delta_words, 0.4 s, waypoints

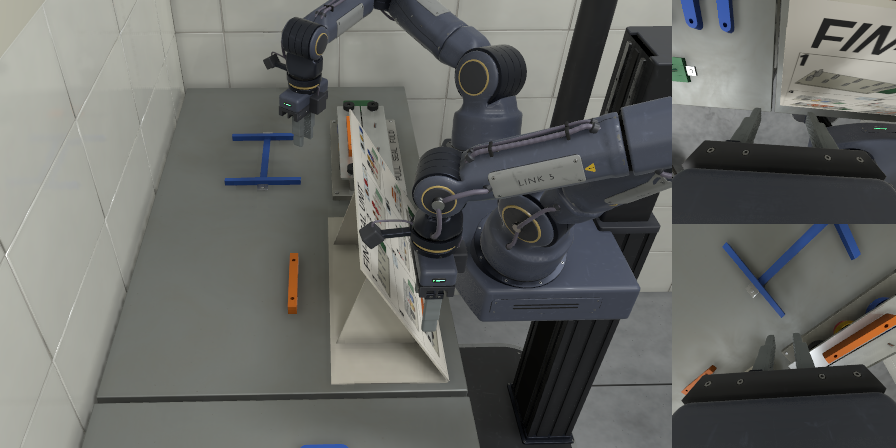R -66 770 1181, -4 100 3, 54 0 84, 25. L 134 715 653, 0 100 0, -3 0 100, 65. Base. Camera 1759, 0 65 76, 100 0 0

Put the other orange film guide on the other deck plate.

R left 52 down 4 near 81 ccw 35 tipleft 2 L right 0 tipaway 0 B500500500
